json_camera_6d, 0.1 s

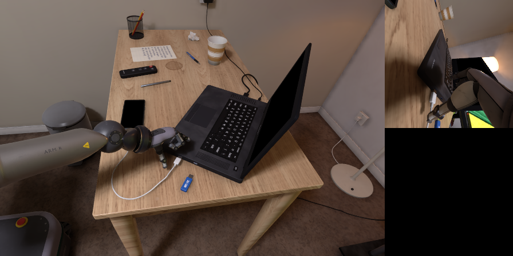R -44 66 610, 45 67 58, 63 -70 32, 60, tips 13 -10 103, 13 89 104, 5 37 62, -8 33 56. Camera 522, 7 -71 -71
{"arm": {"position": [-0.044, 0.066, 0.610], "rotation": [-0.629, -0.224, 0.745, 0.634, -0.703, 0.323], "gripper": 0.060, "thumb": [0.013, -0.010, 0.103], "index": [0.013, 0.089, 0.104], "middle": [0.005, 0.037, 0.062], "ring": [-0.008, 0.033, 0.056]}}

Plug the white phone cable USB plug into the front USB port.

{"arm": {"position": [-0.044, 0.066, 0.612], "rotation": [-0.704, -0.012, 0.710, 0.489, -0.734, 0.472], "gripper": 0.060, "thumb": [0.013, -0.010, 0.104], "index": [0.013, 0.089, 0.103], "middle": [0.005, 0.037, 0.062], "ring": [-0.008, 0.033, 0.056]}}
